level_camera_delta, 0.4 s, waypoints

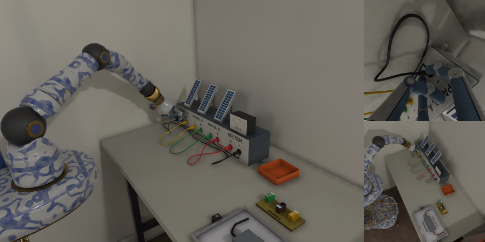R -56 530 1260, 53 79 30, 70 -61 37, 22, tips 0 28 101, 15 2 141, -14 3 141. Base. Camera 579, -3 40 92, 100 7 0

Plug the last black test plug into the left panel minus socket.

R500500500500499500509t500499498i503507503m496506503 B500500500
